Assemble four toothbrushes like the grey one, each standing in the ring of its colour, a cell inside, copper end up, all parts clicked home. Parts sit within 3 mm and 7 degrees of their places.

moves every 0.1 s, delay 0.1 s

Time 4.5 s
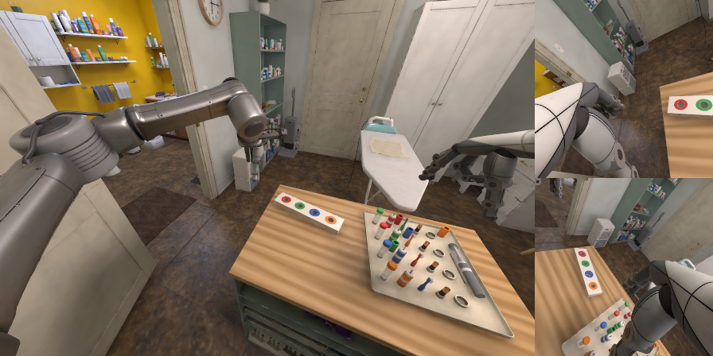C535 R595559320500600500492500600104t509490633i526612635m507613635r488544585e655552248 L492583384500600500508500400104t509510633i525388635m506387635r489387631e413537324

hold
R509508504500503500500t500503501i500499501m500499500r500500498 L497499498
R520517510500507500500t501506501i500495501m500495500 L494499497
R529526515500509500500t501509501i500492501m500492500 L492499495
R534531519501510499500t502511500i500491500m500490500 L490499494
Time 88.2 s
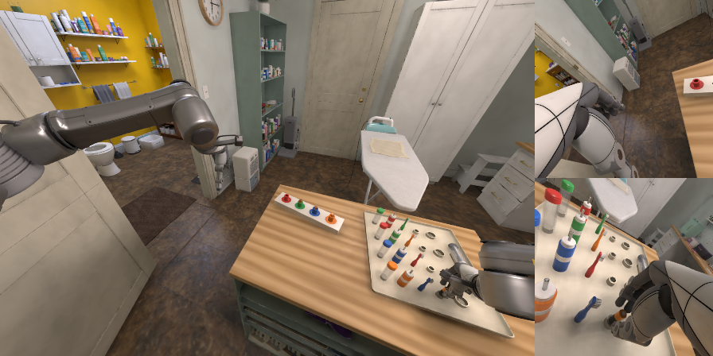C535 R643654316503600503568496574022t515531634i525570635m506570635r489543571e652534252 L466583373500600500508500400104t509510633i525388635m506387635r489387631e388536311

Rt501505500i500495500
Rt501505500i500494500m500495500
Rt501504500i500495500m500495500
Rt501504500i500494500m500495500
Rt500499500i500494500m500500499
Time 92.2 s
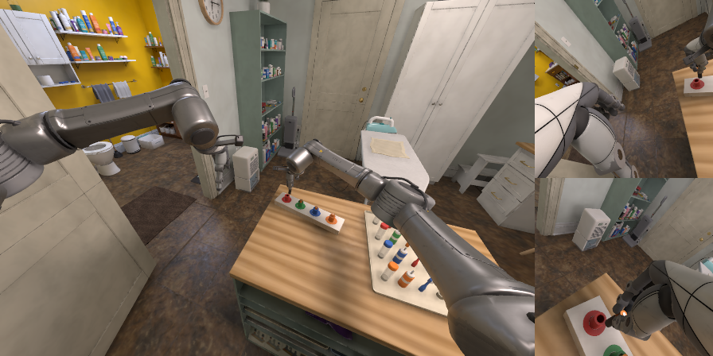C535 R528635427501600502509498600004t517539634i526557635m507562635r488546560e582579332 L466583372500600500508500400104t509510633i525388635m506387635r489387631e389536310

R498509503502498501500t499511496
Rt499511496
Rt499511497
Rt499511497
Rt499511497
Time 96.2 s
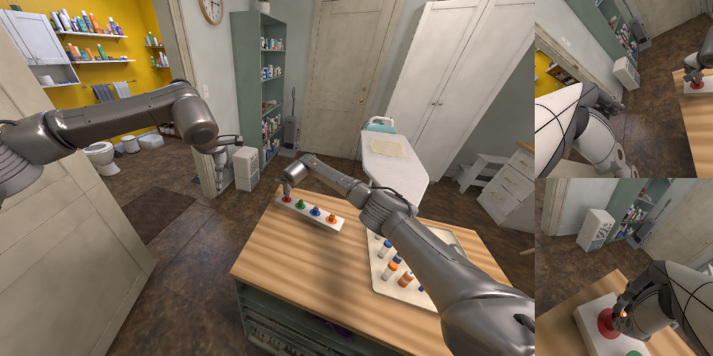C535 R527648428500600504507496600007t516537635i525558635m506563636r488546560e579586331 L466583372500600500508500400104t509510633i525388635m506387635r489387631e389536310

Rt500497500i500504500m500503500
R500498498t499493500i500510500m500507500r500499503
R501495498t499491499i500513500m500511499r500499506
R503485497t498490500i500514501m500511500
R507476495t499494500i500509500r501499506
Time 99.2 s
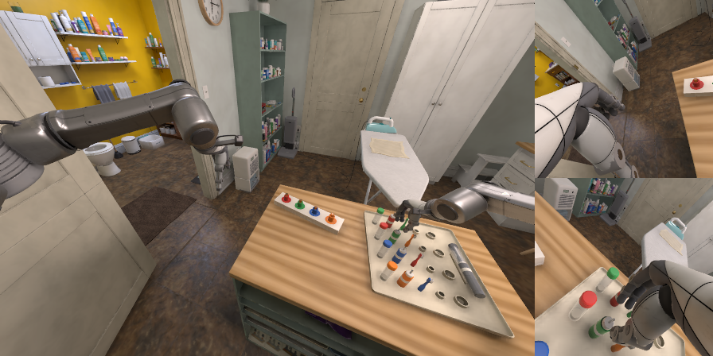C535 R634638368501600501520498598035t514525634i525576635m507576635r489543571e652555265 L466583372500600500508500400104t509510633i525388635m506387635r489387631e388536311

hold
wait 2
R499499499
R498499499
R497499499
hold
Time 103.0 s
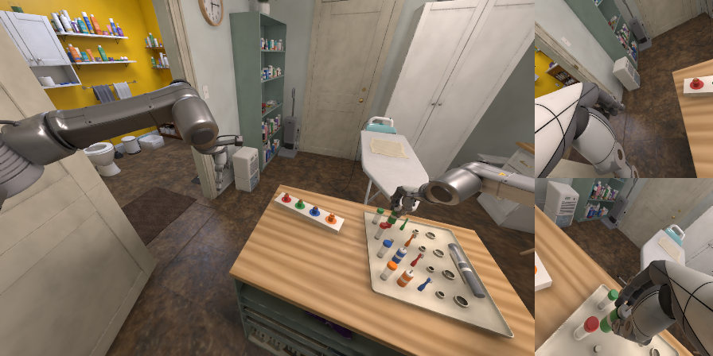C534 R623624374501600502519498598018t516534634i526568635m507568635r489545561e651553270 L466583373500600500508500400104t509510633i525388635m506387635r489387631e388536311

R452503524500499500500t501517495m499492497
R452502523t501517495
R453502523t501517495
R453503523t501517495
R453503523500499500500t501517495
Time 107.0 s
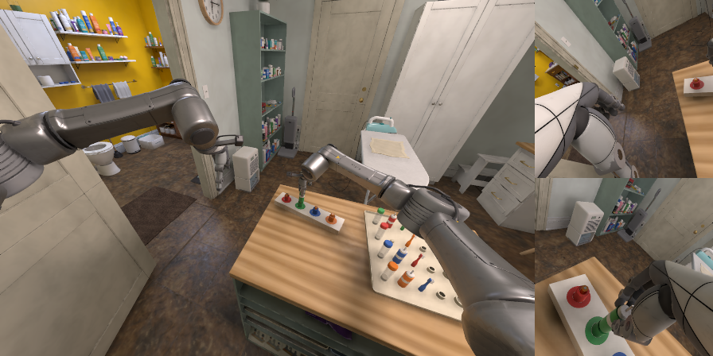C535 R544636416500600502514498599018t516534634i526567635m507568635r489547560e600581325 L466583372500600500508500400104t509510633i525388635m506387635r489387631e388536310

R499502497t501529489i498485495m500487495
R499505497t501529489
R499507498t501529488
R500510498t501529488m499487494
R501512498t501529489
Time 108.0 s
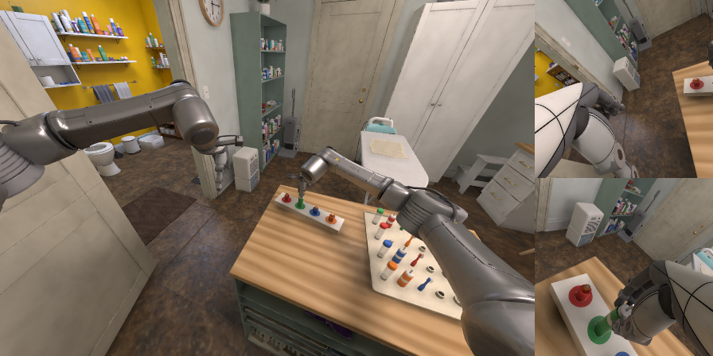C534 R544637417500600502514498599017t516534634i526567635m507568635r489547560e600582326 L466583373500600500508500400104t509510633i525388635m506387635r489387631e389536311

R501494498t503529488
R501490498t503530488
R500490498t503529489m499486494
Rt503529489
Rt503530489
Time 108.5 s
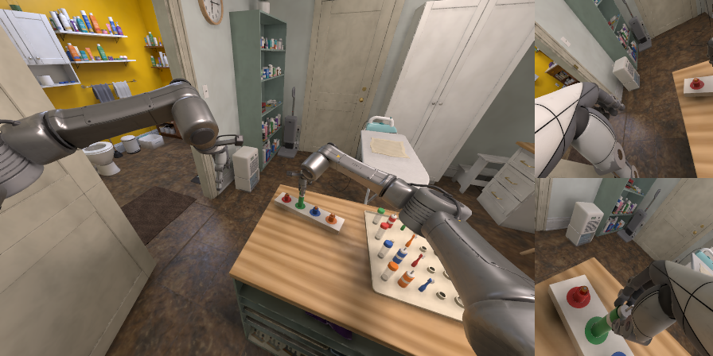C535 R544635416500600502514498599017t516534634i526567635m507568635r489547560e600580325 L466583372500600500508500400104t509510633i525388635m506387635r489387631e388536310

Rt503530488
R500500499t502523492i498489496m499489495
R500503499t501508498i499496499m500496499
R500506498t500499500i500501500m500501500
R500505498
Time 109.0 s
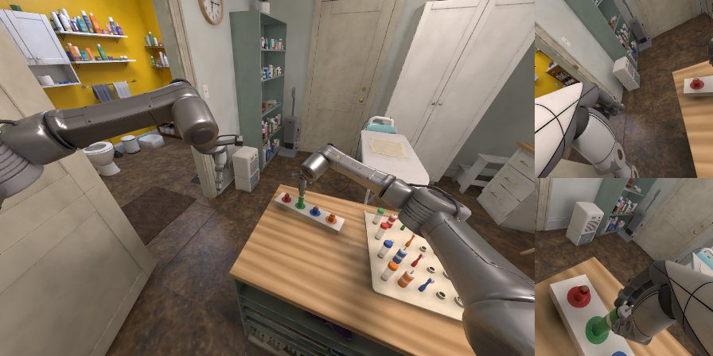C535 R544636416500600502514498599018t516534634i527567635m507568636r489547560e600580325 L466583372500600500508500400104t509510633i525388635m506387635r489387631e388536310

Rt500500499i500501500m500501500
Rt500500499i500501500m500501500
Rt500498500i500503500m500503500
R500498499t499494500i499507500m500507500r500499503
R500495499t499493500i499507500m500507500r500499506
R500485499m500504500
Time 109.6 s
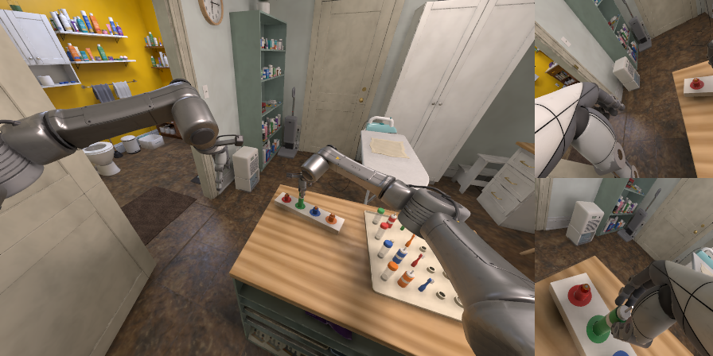C535 R544637416500600502514498599029t515529634i526573636m507574636r489546562e600581325 L466583372500600500508500400104t509510633i525388635m506387635r489387631e388536310

R501475497t500498500r500499506
R507467492m499499500r500498505e508489499
R515466485r500498504
R527478476
R536492469r500500501
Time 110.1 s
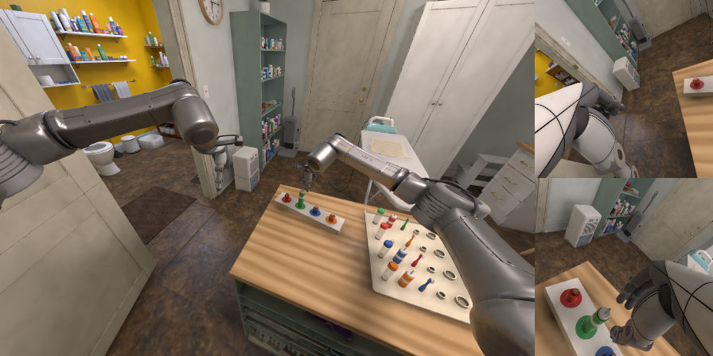C535 R548623412500600502514498599035t514525634i526577636m507576636r489544570e606576324 L466583372500600500508500400104t509510633i525388635m506387635r489387631e389536310

R541502466r500500501
R541506465
R540507465
R539506466
R540506466e532497464
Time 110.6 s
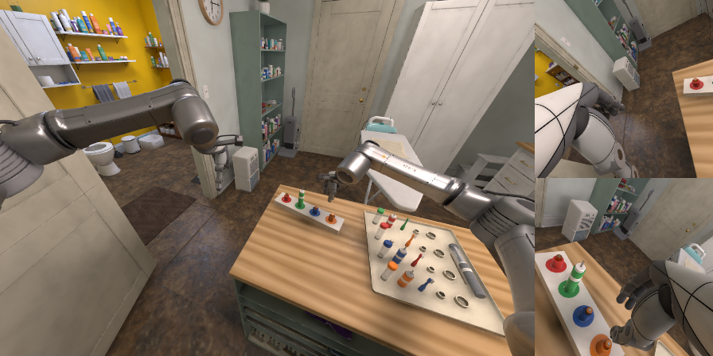C535 R569625394501600502514497599035t514525634i526577636m506576636r489543571e627573308 L466583372500600500508500400104t509510633i525388635m506387635r489387631e388536310

R540507465e530494463
R540507465
R540506465
R540506466
R539506466
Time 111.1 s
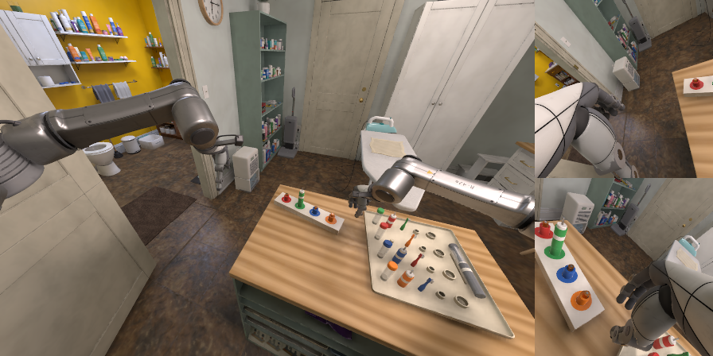C535 R593629375500600502514498599035t514525634i526577636m506576636r489543571e646564282 L466583372500600500508500400104t509510633i525388635m506387635r489387631e388536311

R539506465
R539506465
R539505466
R539505467
R536506468
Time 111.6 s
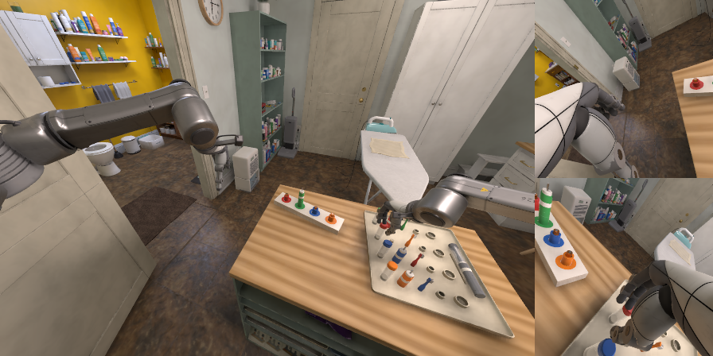C535 R612632359500600502514498599035t514525634i526577636m506576636r489543571e652551266 L466583372500600500508500400104t509510633i525388635m506387635r489387631e388536311

R531507471
R524510478
R516511486
R507507492
R502502497
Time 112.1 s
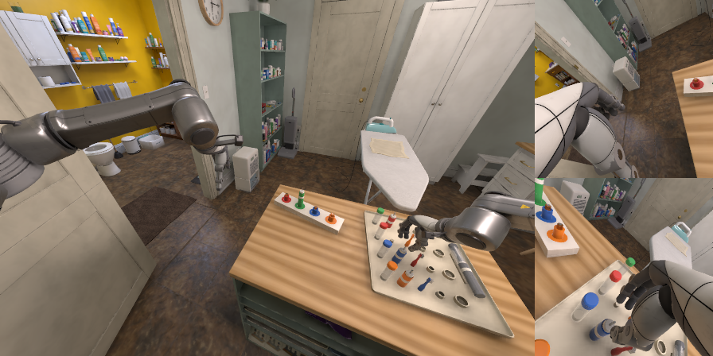C535 R626637347500600502514498599035t514525634i526577636m506576636r489543571e652539256 L466583373500600500508500400104t509510633i525388635m506387635r489387631e388536311

hold
hold
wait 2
R498498499
hold
hold
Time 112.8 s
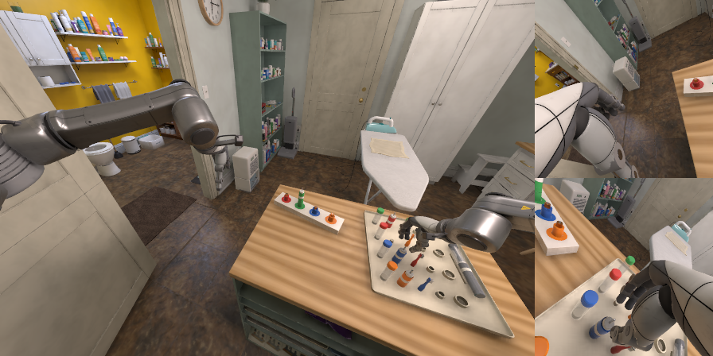C535 R626638347500600501514498599035t514525634i526577636m506576636r489543571e652539256 L466583372500600500508500400104t509510633i525388635m506387635r489387631e388536311

hold
R499516498
R499532498
R499535498
R499528499
R499516498
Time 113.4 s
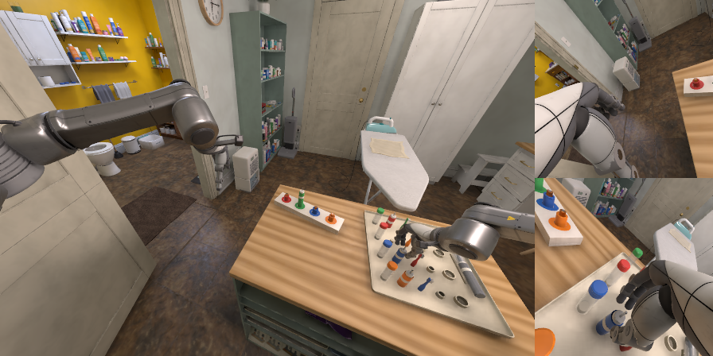C535 R626648347500600501514499599035t514525634i526577636m506576636r489543571e653547257 L466583373500600500508500400104t509510633i525388635m506387635r489387631e388536311

R499504498
hold
hold
Rt500501500i500498500m500498500
Rt501505500i500494500m500494500
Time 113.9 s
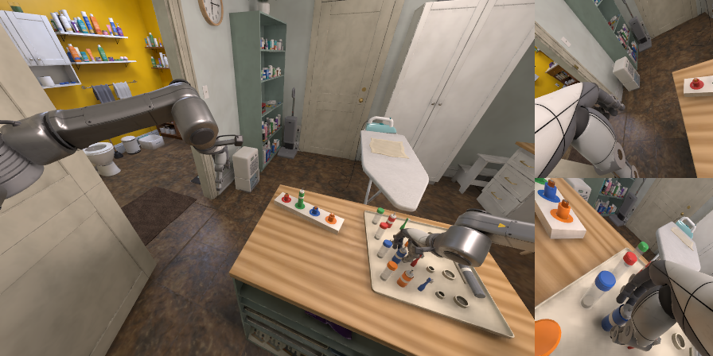C535 R626652347500600501514498599035t514525634i526577636m506576636r489543571e654551258 L466583372500600500508500400104t509510633i525388635m506387635r489387631e388536311

Rt501508501i500491500m500491500
Rt502510501i500489500m500489500
Rt501509500i500494500m500494500
R499499499t500502499i500497500m500498499
Rt501510497i499497498m500495497r500500499
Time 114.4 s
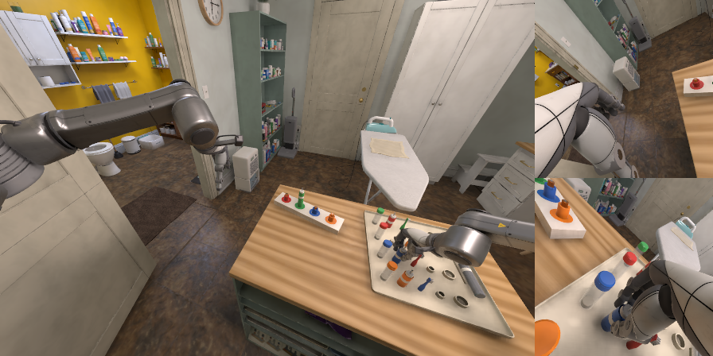C535 R626652347500600502514498599019t515532636i526567636m507568637r489543571e654551258 L466583372500600500508500400104t509510633i525388635m506387635r489387631e388536311

Rt502517494i498493497m500491495r500500497
R499497499t502523492i498491496m500489495
R499490499t502521493r500500497
R499480499t502521493i499490497r500500497
R499468499t502520493r500500497
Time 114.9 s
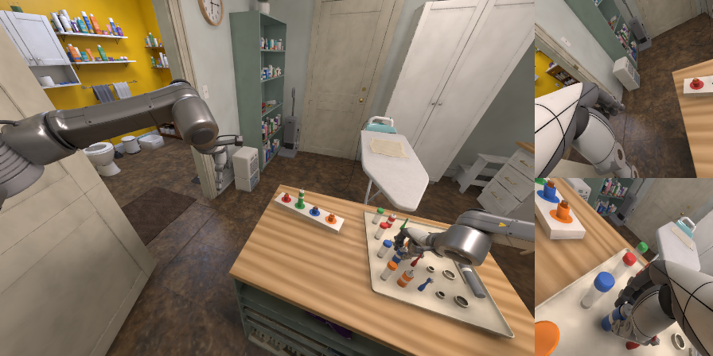C535 R626651347500600501514499599017t516533634i526567635m507567635r489544568e654549258 L466583372500600500508500400104t509510633i525388635m506387635r489387631e388536311

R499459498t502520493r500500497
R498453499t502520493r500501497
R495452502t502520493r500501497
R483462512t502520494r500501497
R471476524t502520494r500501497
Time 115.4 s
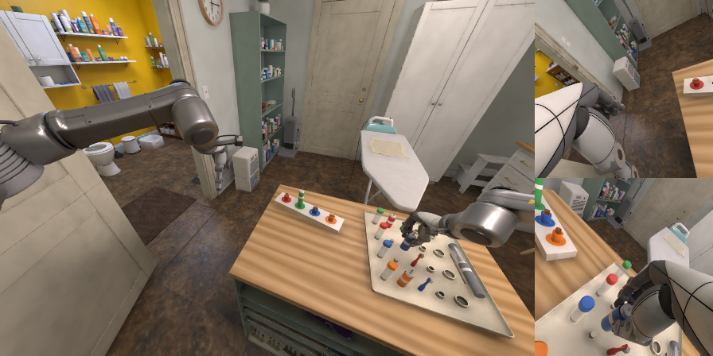C535 R625630347501600502514498599017t516533634i526566635m507567635r489544564e652534254 L466583372500600500508500400104t509510633i525388635m506387635r489387631e388536311

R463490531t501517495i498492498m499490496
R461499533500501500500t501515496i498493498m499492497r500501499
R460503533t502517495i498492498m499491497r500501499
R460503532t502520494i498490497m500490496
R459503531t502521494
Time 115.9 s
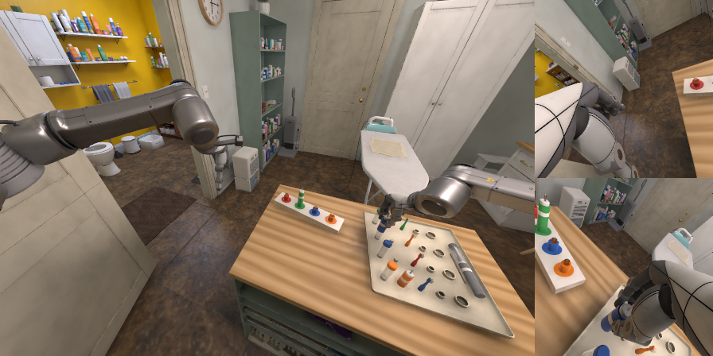C535 R605626365500600501515499599018t516533634i526567636m506567636r489546560e650556272 L466583372500600500508500400104t509510633i525388635m506387635r489387631e388536311

R460503532t502521494
R460504533t502520493
R460504533t502520493
R460504532t502520493
R460503532t502520493
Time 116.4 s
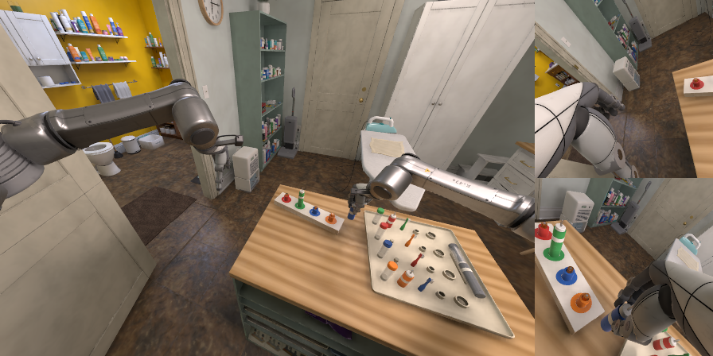C535 R586628381500600501515499599017t516533634i526567636m507567636r489546560e641570290 L466583372500600500508500400104t509510633i525388635m506387635r489387631e388536311

R460504531t502520493
R461504531t502520494
R465504529t502520494
R469505525t502520494
R478507518t502520494
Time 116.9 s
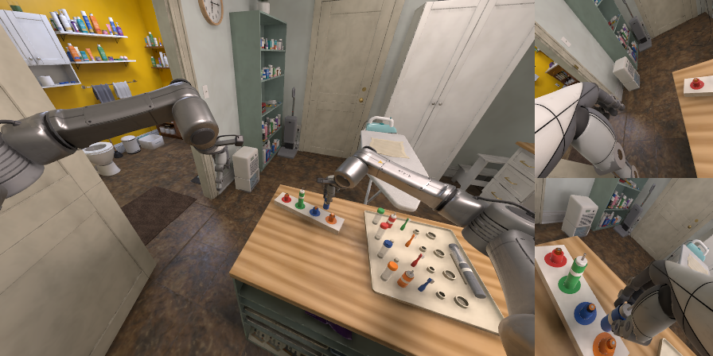C535 R566631399500600501515499599017t516533634i526567636m507567636r489546560e624578310 L466583372500600500508500400104t509510633i525388635m506387635r489387631e388536310

R486508511t502520493
R494505504t502520493
R499501500t501517495i498491497m499491496
Rt501514496i498493497m499492497
Rt501514496
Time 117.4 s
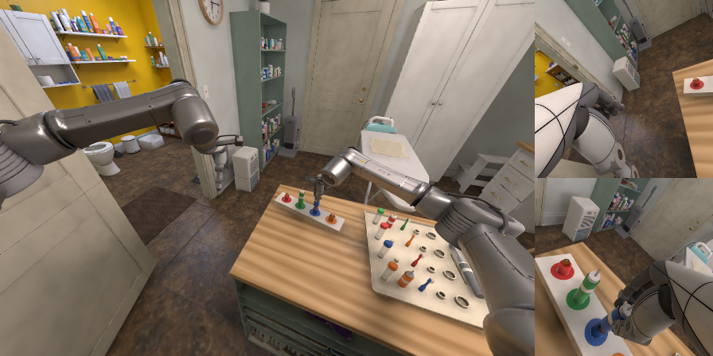C535 R559634405501600501515499599017t516533634i526567636m507567636r489546560e617580315 L466583372500600500508500400104t509510633i525388635m506387635r489387631e388536310

Rt501514496m500493497
Rt501514496
R500500499t501514496
R500501498t501514496
R500502497t501514496
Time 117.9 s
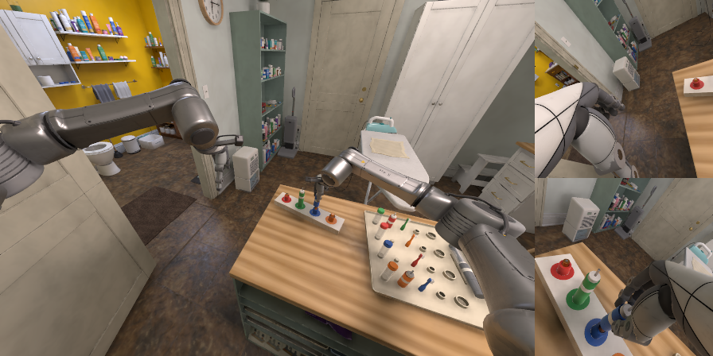C535 R560634405501600502515498599018t516533634i525567635m506567635r489546560e617580315 L466583372500600500508500400104t509510633i525388635m506387635r489387631e388536310

R500504498t501514496
R500505499t501514496
R500506499t501514496
R499505498t500514496
R499502498t500514496
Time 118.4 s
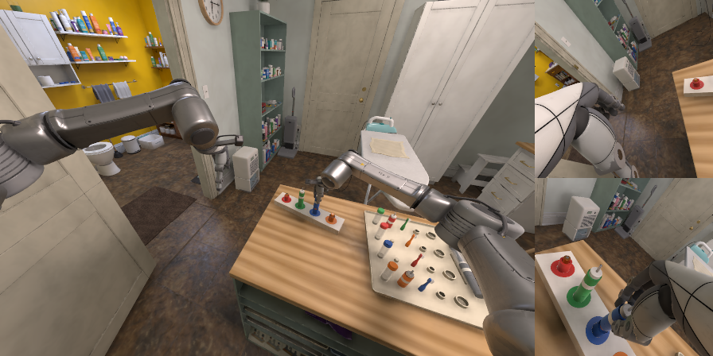C535 R560637405501600501515498599018t516533634i525567635m506567635r489546560e617581314 L466583372500600500508500400104t509510633i525388635m506387635r489387631e388536310

Rt500514496i499493498
Rt500514496
Rt500514496
R500500499t501520494i499490497m500490496
R499504499t501521493
R499507498t501521493i498489497m500489496
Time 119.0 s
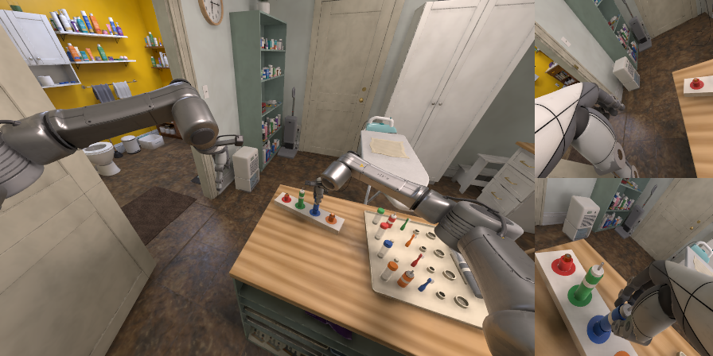C535 R560638404501600502515498599018t516533634i526567635m506567635r489546560e617582314 L466583372500600500508500400104t509510633i525388635m506387635r489387631e388536310

R500509498t501521493
R500511498t501524492i497488496m499488495
R500513499t502527490i497487495m499487494
R501513499t502529489i497486495m499485494
Rt503530488m500486494
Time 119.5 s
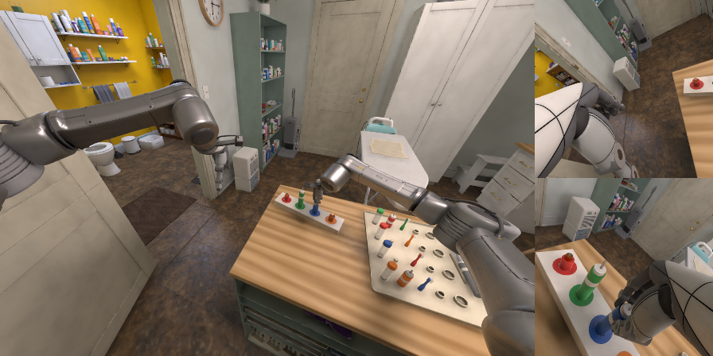C534 R559639406500600503515497599016t516533634i526566635m506566634r489546560e616583316 L466583373500600500508500400104t509510633i525388635m506387635r489387631e389536312

R501509499t503530488
R501503499t503530488
R501497499t503530488
R501492498t503530489
R500490498t503530489
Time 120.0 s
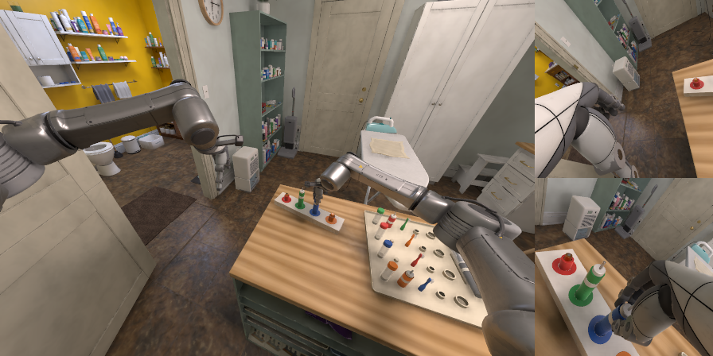C535 R560638404501600501515499599017t516534634i525566635m507567635r489546560e616582314 L466583372500600500508500400104t509510633i525388635m506387635r489387631e388536310

R500491497t502522492i498489496m499489495
Rt502521493i498489497m499489496
Rt502521493
R499499500t502521493
R499502500t501511497i499494498m500494498
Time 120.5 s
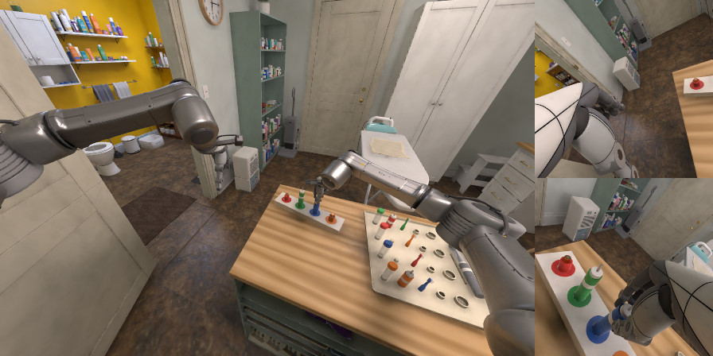C535 R560636404500600502515498599017t516533634i525567636m506567636r489546560e617581315 L466583372500600500508500400104t509510633i525388635m506387635r489387631e388536310

R499505499t500501500i500500499m500500499
R500506498t500499500i500501500m500501500
Ri500501500
R499500499i500501500m500501500
Rt500500499i500501500
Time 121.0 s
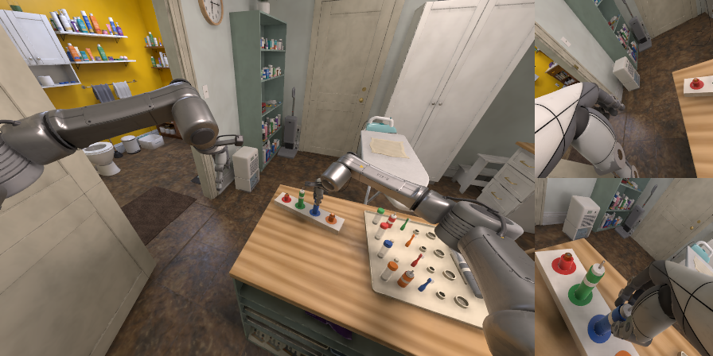C535 R560639404500600502515498599021t515531634i526569636m506568636r489546560e616582315 L466583372500600500508500400104t509510633i525388635m506387635r489387631e388536310

R499499499t499496500i500505500m500505500r500500501
R500497499t499492500i500508500m501509500r500498505
R500490498t499493500i500506500m501507500r500499506
R500480498t499497500r500499506
R505472498r500499506
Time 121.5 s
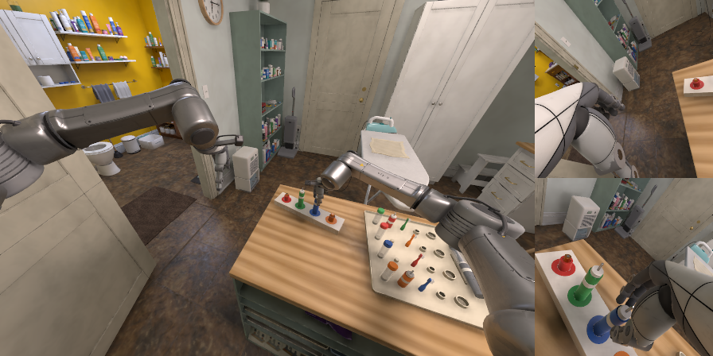C535 R560636404501600502515498599036t514524634i526576636m507577636r489545565e617581314 L466583372500600500508500400104t509510633i525388635m506387635r489387631e388536310

R516468496r500499505e510487496
R530475493500501500500r500499504e517489489
R542489491500502500500e522493482
R549499490500503500500e523495479
R550504490500503500500e522497478
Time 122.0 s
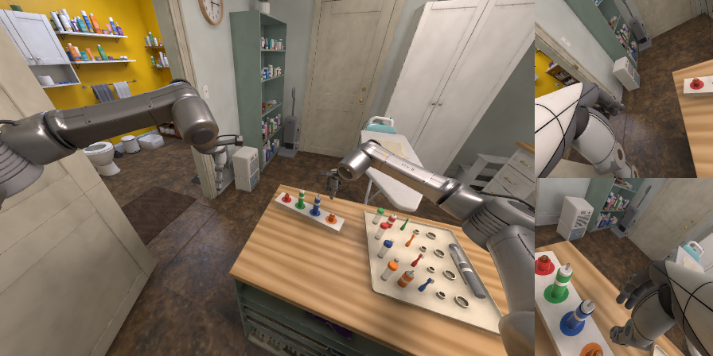C535 R574626402501600502517498598035t514525634i526576636m507577636r489543571e625575309 L466583372500600500508500400104t509510633i525388635m506387635r489387631e388536310

R549505490500503500500
R548505490500503500500
R548505490500504500500
R549506490500504500500
R549506490500503500500
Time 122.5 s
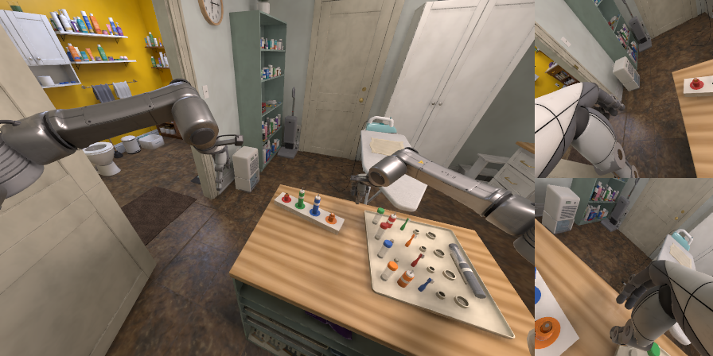C535 R601629397501600502523498597035t514525634i526576636m507577636r489543571e637571296 L466583372500600500508500400104t509510633i525388635m506387635r489387631e388536310

R549506489500503500500
R549505489500503500500
R549505490500504500500
R546505491500504500500
R542506491500503499500
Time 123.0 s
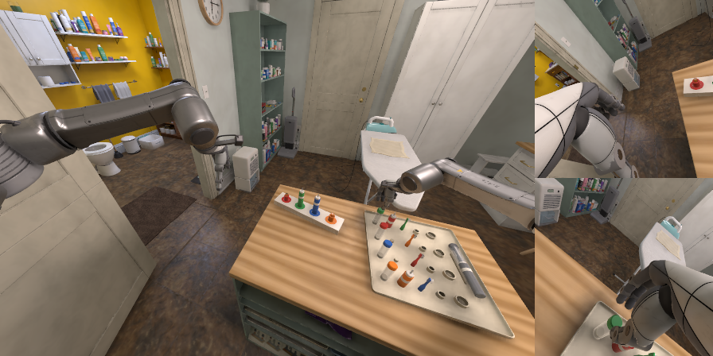C535 R630633392500600501530499595035t514525634i526576636m507577636r489543571e645568283 L466583372500600500508500400104t509510633i525388635m506387635r489387631e388536311

R535508492500503499500
R524510494
R514509496501502500500
hold
R500500498
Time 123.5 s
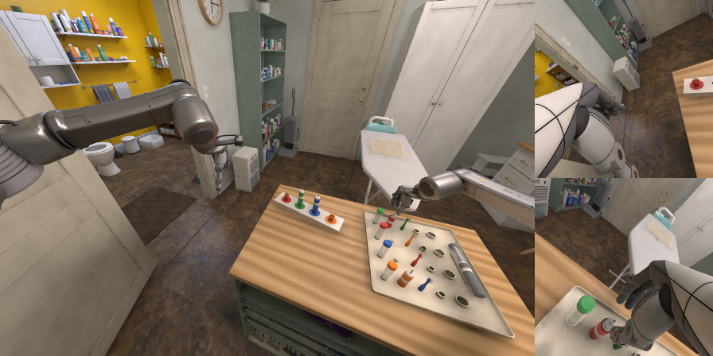C535 R642638389500600502533498594035t514525634i526576636m507577636r489543571e646568280 L466583372500600500508500400104t509510633i525388635m506387635r489387631e388536310

hold
hold
R499515498
R499531498
R498535498
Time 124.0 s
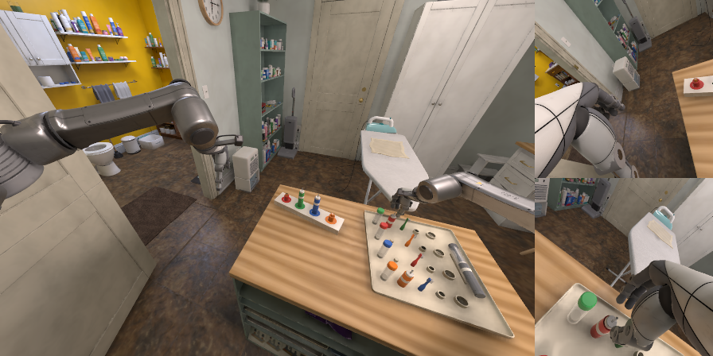C535 R642644389501600502533498594035t514525634i526576636m507577636r489543571e646572281 L466583372500600500508500400104t509510633i525388635m506387635r489387631e388536311

R499527499
R499515498
R499504498
hold
hold
